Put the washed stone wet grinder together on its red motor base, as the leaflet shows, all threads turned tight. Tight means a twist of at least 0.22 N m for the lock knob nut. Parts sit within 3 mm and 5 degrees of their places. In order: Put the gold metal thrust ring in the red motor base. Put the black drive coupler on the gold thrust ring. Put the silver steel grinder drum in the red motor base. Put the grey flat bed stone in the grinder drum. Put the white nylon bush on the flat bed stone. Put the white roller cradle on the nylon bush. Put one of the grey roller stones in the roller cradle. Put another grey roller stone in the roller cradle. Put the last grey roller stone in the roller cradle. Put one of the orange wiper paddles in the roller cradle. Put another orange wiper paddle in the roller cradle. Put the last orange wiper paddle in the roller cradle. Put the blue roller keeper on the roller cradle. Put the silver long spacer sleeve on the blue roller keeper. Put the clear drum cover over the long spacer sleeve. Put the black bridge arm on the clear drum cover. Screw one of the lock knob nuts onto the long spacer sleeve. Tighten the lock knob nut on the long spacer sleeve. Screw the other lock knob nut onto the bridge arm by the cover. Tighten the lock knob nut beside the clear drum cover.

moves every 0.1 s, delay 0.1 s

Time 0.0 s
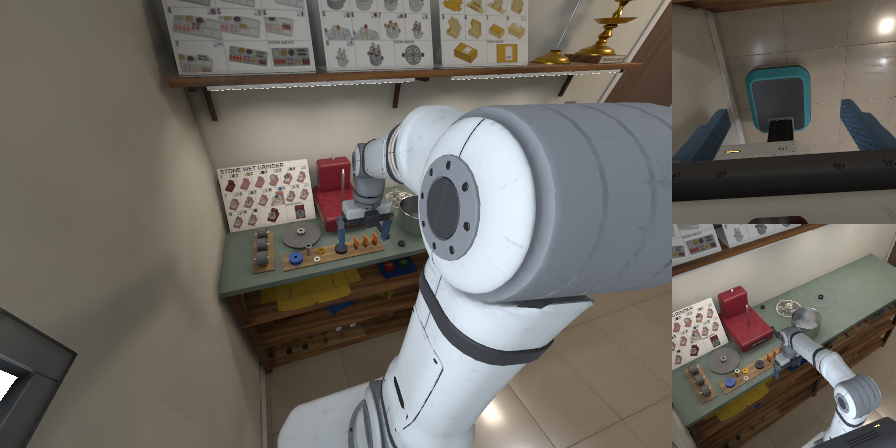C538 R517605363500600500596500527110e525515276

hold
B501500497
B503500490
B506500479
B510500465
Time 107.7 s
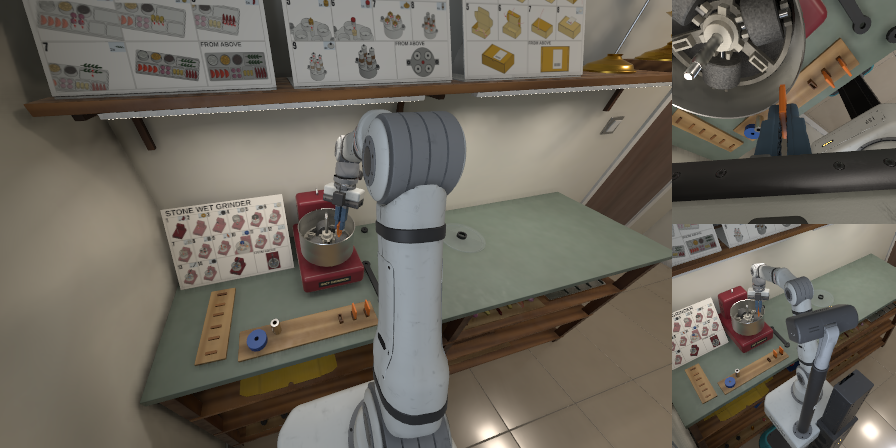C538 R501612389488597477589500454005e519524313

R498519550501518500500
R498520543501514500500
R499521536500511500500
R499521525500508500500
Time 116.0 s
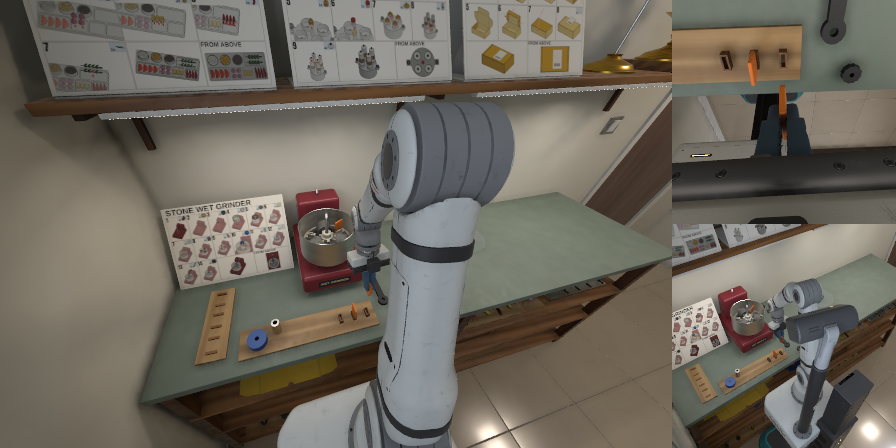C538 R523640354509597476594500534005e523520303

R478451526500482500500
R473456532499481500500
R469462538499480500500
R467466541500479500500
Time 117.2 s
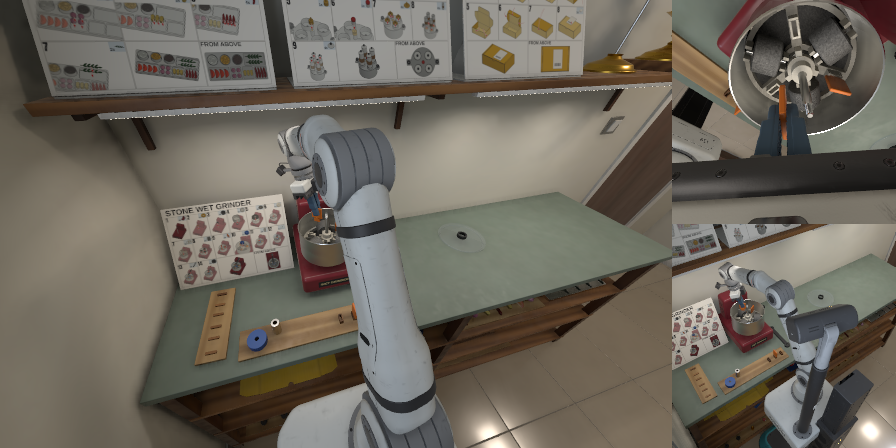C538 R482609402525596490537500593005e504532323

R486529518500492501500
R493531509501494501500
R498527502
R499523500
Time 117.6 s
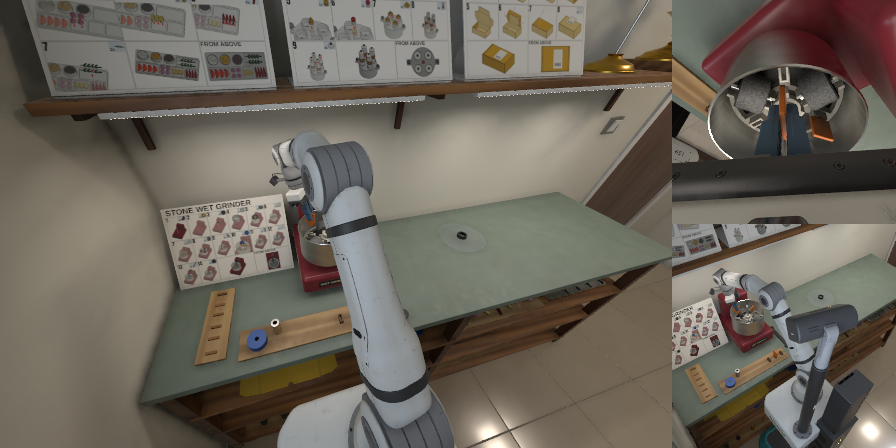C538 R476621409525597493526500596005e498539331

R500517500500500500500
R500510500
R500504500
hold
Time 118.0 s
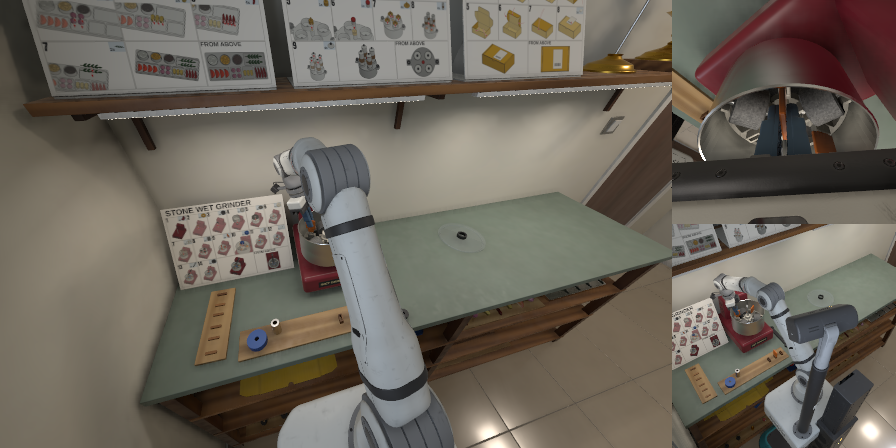C538 R476627409525597493526500596005e497541333

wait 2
R501501500
R501503500500501500500
R501505500500502500500
R501506500
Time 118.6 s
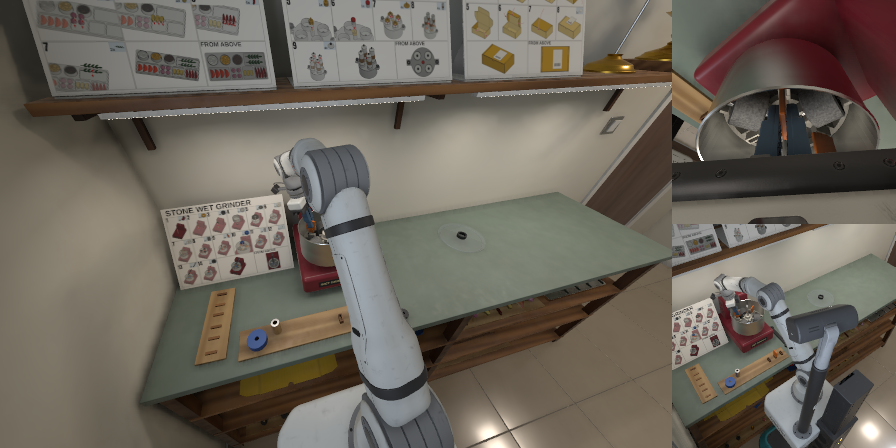C538 R476628409525597493527500596005e497541333

R501505500
R500505500
R500505500500499500500
R500505500
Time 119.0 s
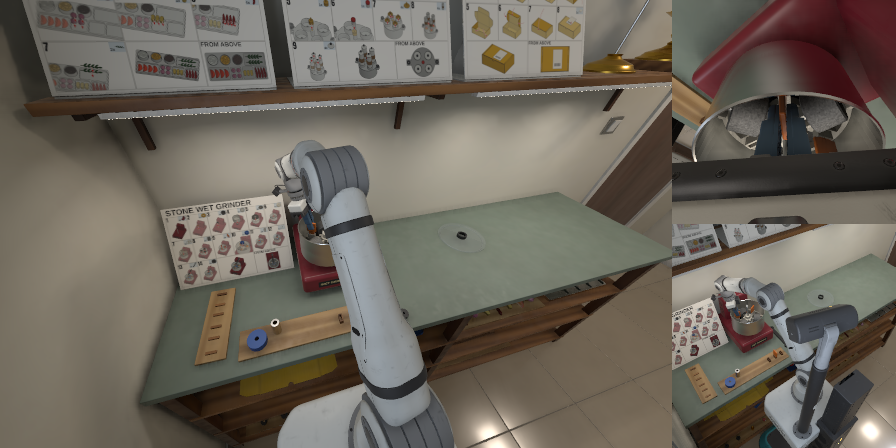C538 R476631409525597493528500596005e497542334

R500505499500499500500
R500505499
R500504499500499500511
hold
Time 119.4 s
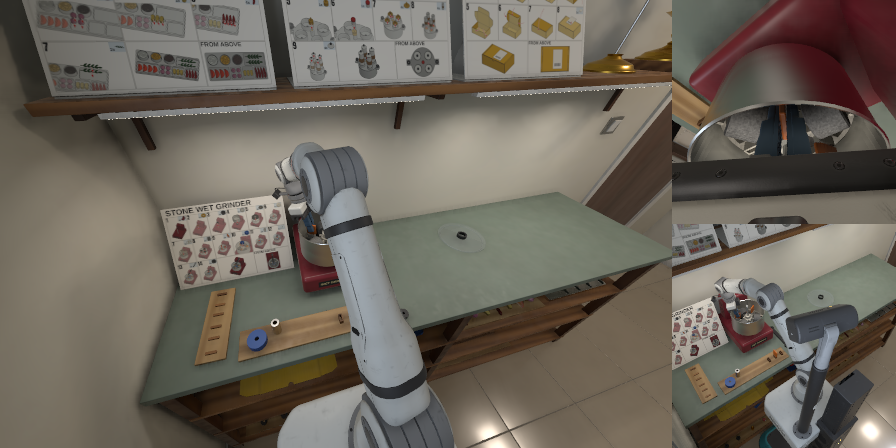C538 R476633409525597493527500596005e497543334

hold
hold
hold
hold
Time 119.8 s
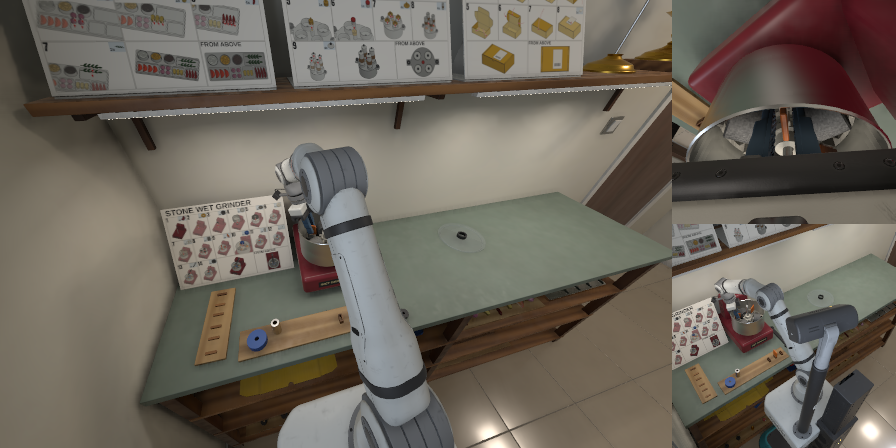C538 R476634409525597493526500597016e497543334

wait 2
R500492500
R500484501
R501474500500502500500
R502465498500504501508
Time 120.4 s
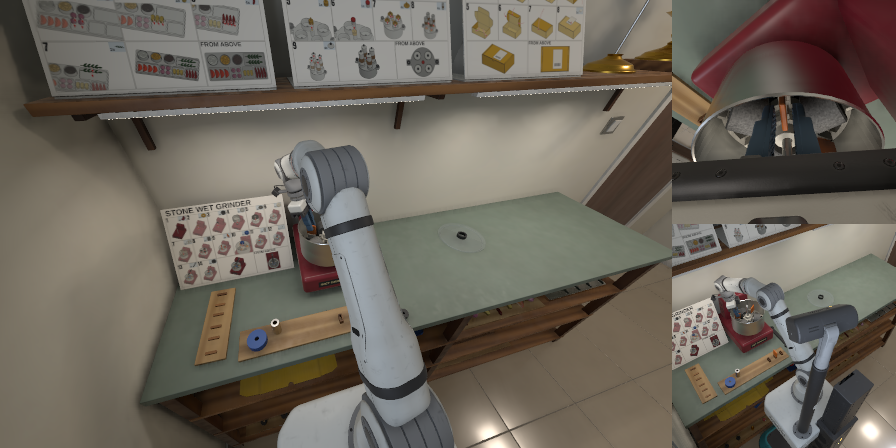C538 R476629409525597493526500597016e497542334

R506457491501508502500
R511454481501512503500
R520465466501516504500
R528482454502518504500
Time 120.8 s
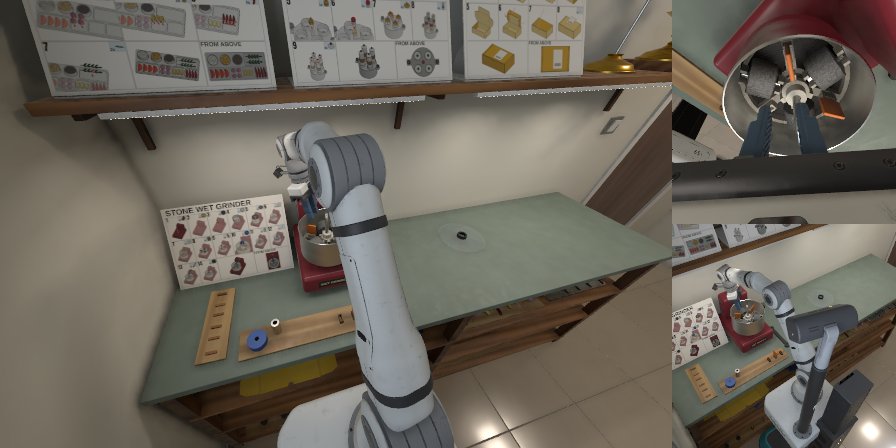C538 R480611403520598491540500592024e502535327

R532499448502520504500
R531512448503521504500
R530523451503522504500
R528529453503522504500
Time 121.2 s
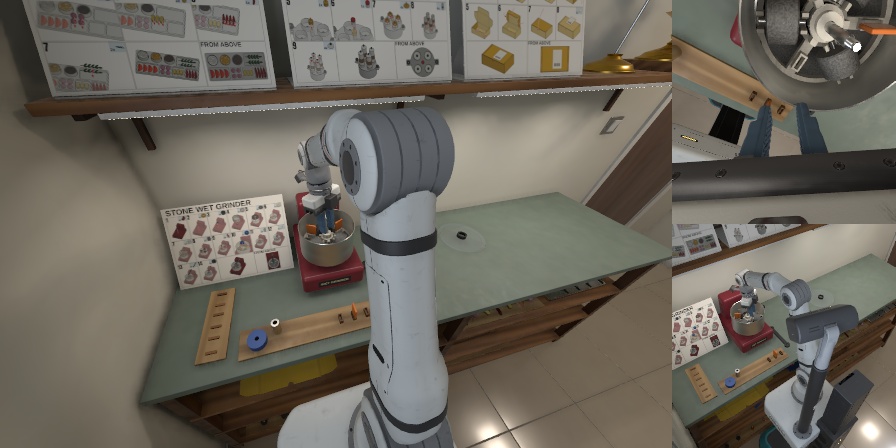C538 R493613381511599491565499576024e513522307

R527535456503522503500
R525539459504522503500
R523543462504520502500
R522544465504519502500
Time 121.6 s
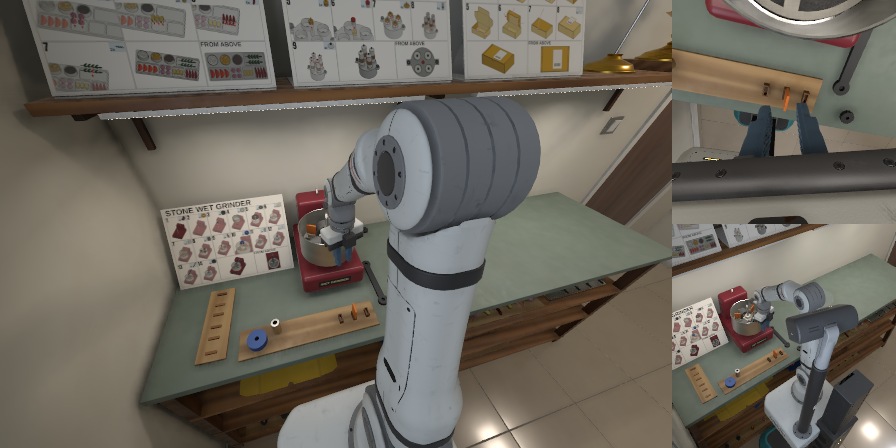C538 R505629363503600495587500550024e520517293

R518544471503516502500
R514543477503513501500
R509537485502510500500
R505529492502507500500
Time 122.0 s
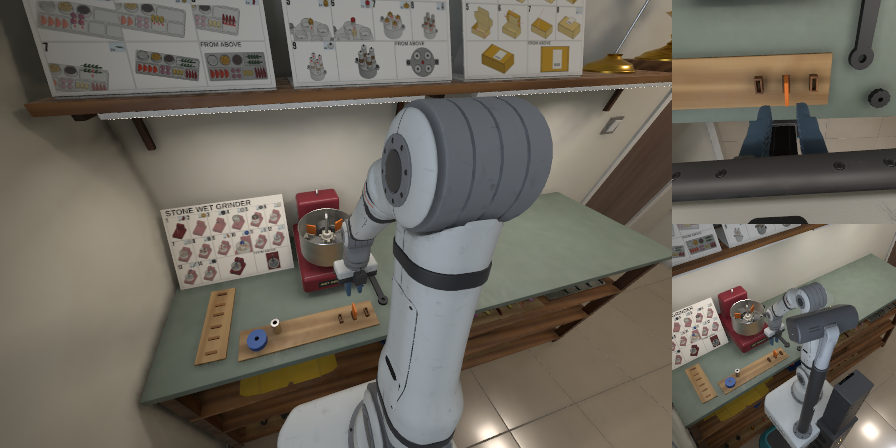C538 R512648351500600499596500529024e521517293

R502521497
R501513499500501500500
R500506500
hold
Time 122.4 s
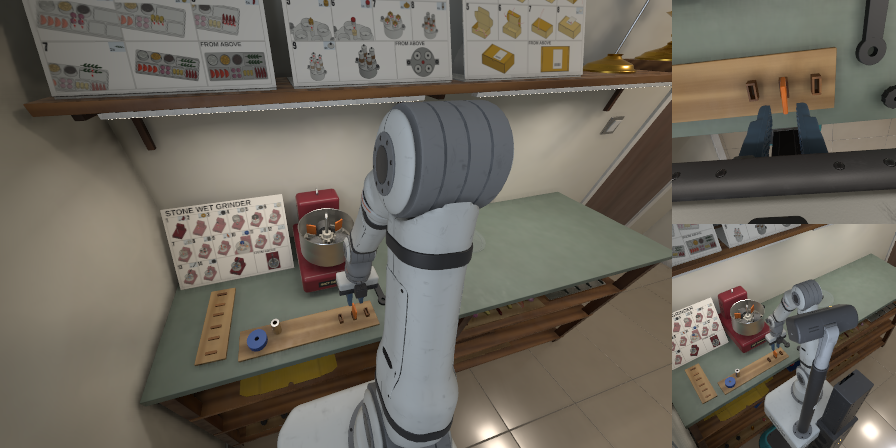C538 R513656350500600500597500524024e521519300

hold
hold
R500504500
R500510500
R500515500500499500500
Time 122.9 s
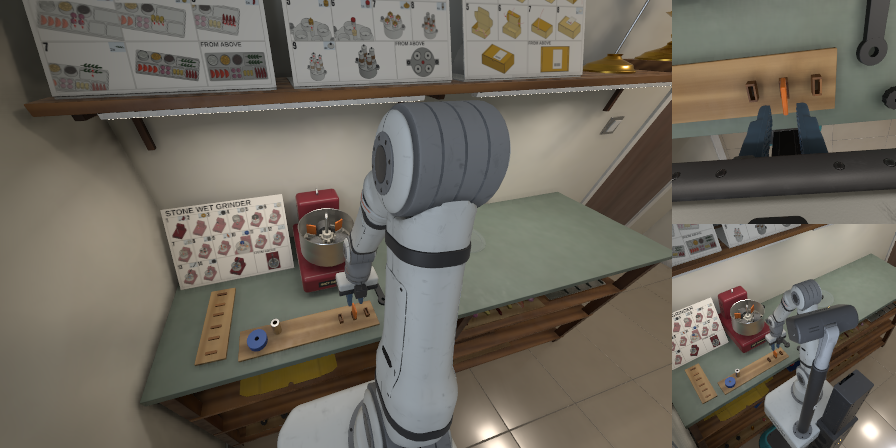C538 R513657350500600500597500524024e520520301

R500517499
R500517499
R500517500
R501514500
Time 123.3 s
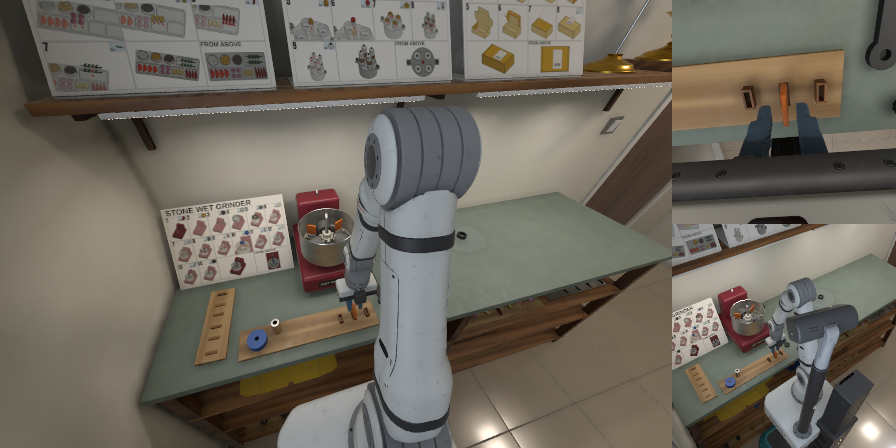C538 R513664349500600500597500525024e519522309

R501510500
R500505499
R500502499
R500501500
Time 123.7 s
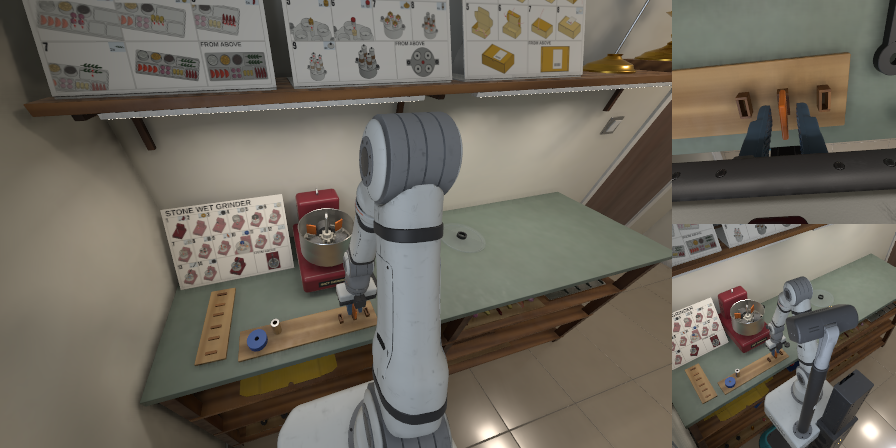C538 R513669349500600500597500525024e518525314

hold
hold
R500500500500500500476
hold
hold
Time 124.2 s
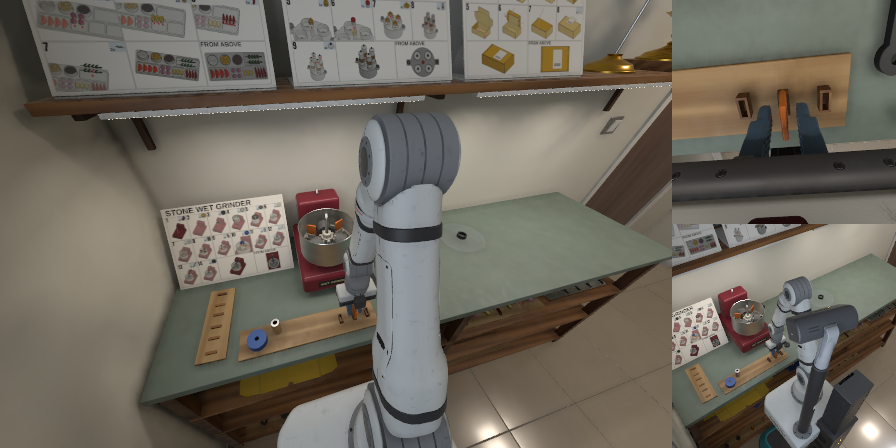C538 R513669350500600500597500525024e518525314

hold
hold
hold
hold
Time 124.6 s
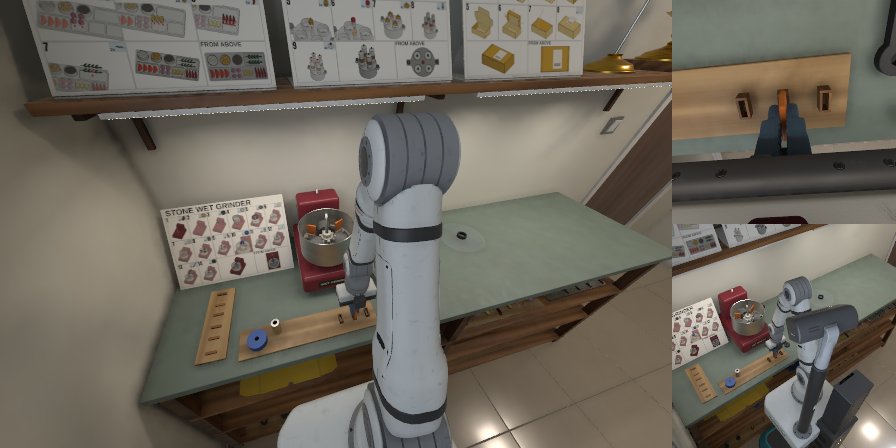C538 R513669350500600500597500525005e518525314

hold
R500493500
R500486501
R500478500
R500470501
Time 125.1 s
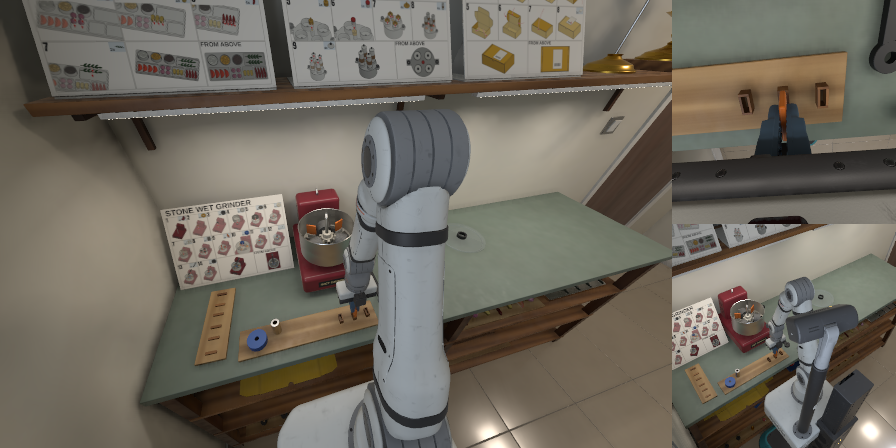C538 R513665350500600500597500525005e519523311

R498461504
R497454507
R494447512
R491443519
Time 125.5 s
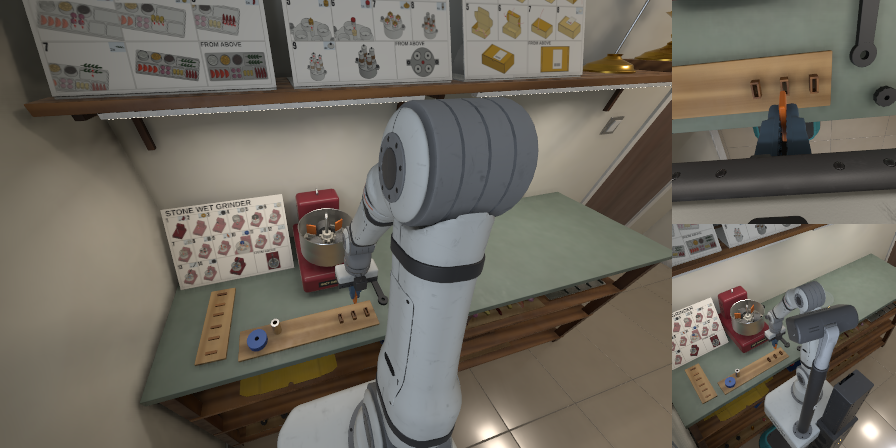C538 R512647352500600500597500525005e521518295

R488443525
R486446531
R483451537
R480456542
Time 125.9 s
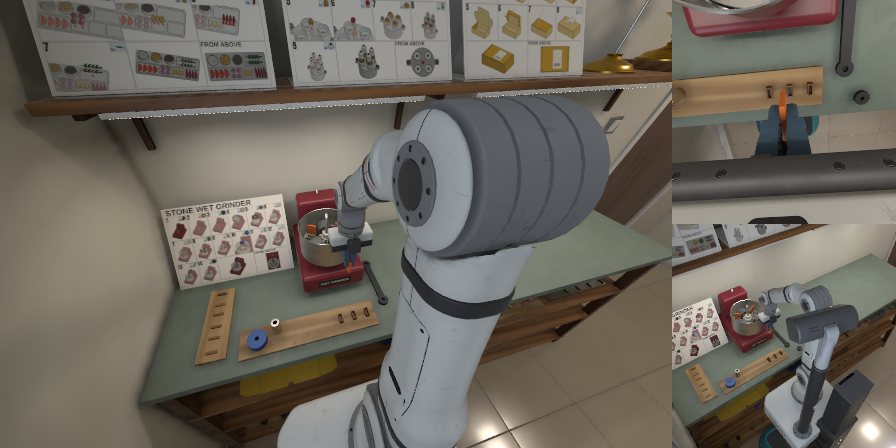C538 R507623363500600500597500525005e522516285

R478468546
R478481547
R480499544
R483514536
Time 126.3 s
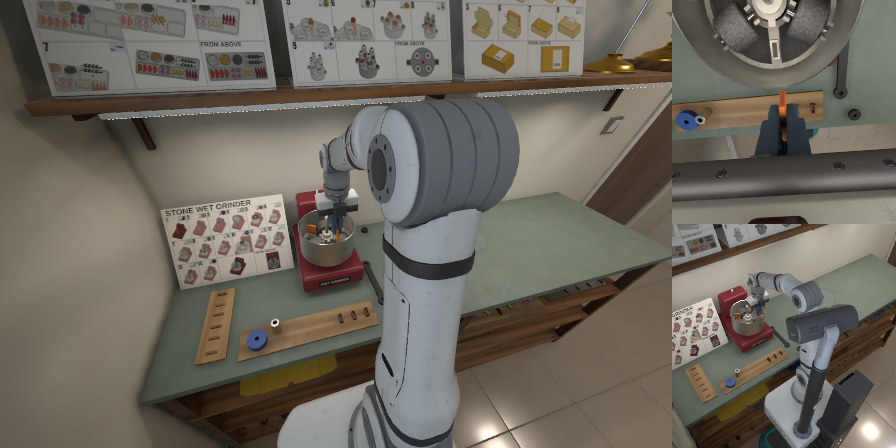C538 R498610382501600500597500525005e519518296

R489525523
R495530511
R499529503
R500524500
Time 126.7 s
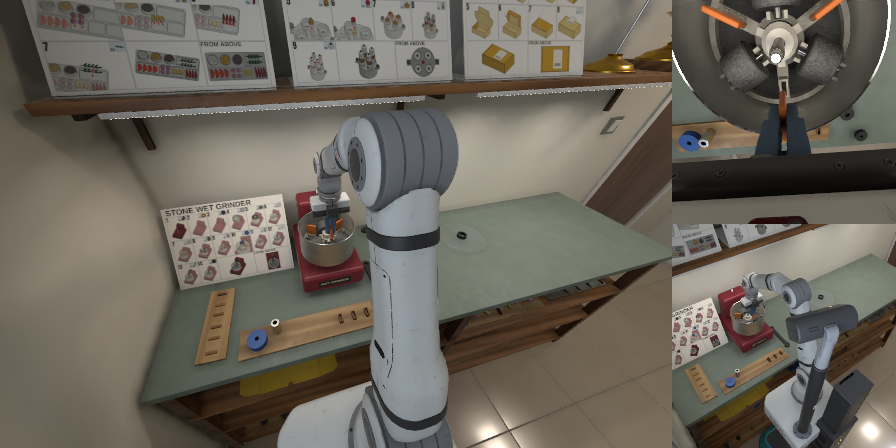C538 R494621391500600500597500525005e515523309

R500517499
R500511500
R501505500
hold
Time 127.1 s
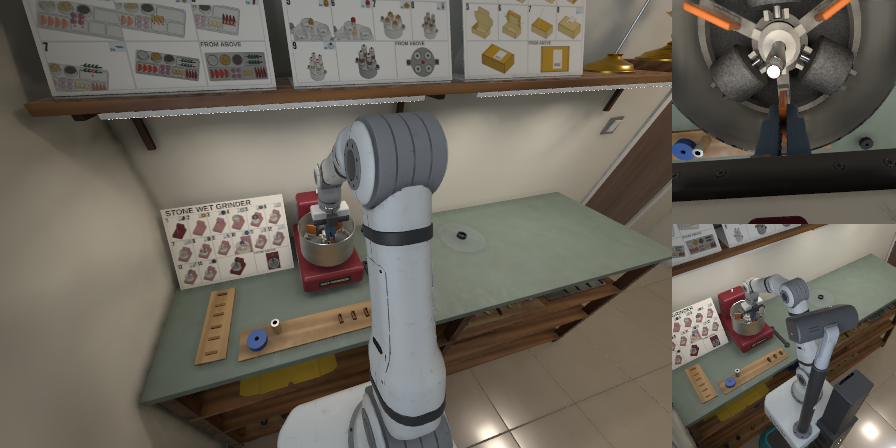C538 R494628391500600500597500525005e514525313

hold
hold
hold
R499502500
R499504500
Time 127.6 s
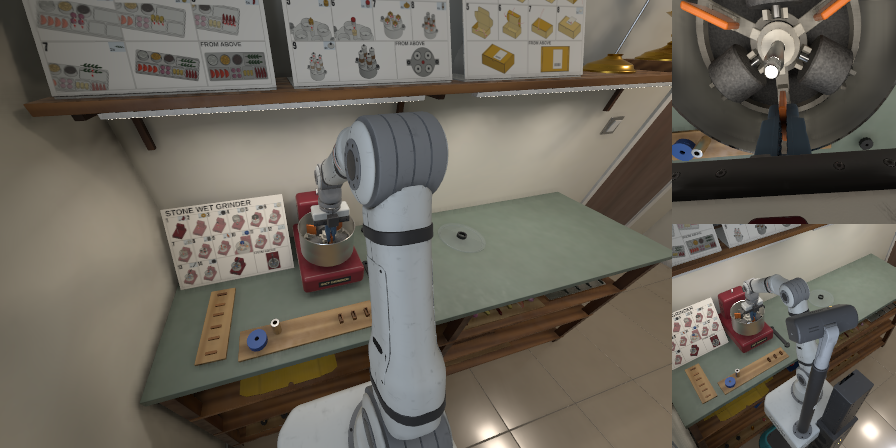C538 R494628391500600500597500525005e514525313

R500505500
R500505500
R500505499
R500506500
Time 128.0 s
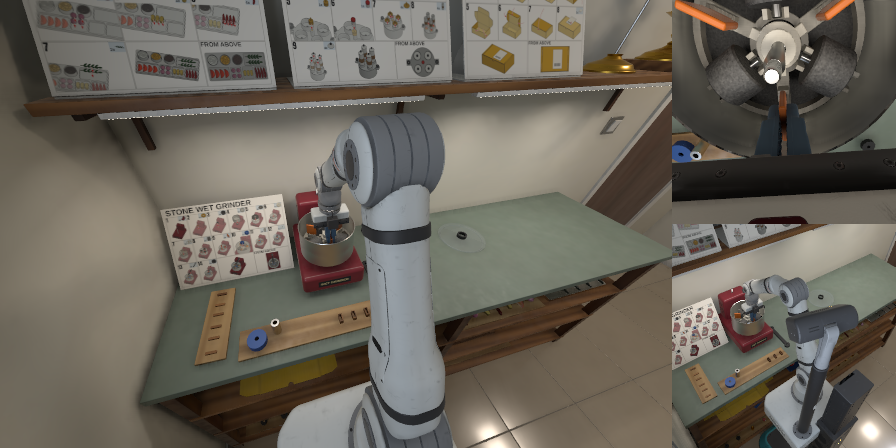C538 R494630391500600500597500525005e514525314

R500506501
R500505501
R500505500
R500505500501500500511
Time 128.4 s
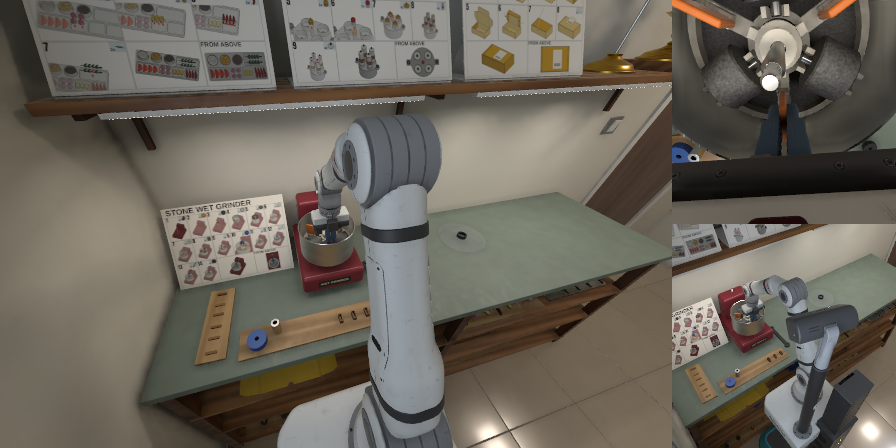C538 R494633391500600500597500525005e514526315

hold
hold
R500500500
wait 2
R500492500
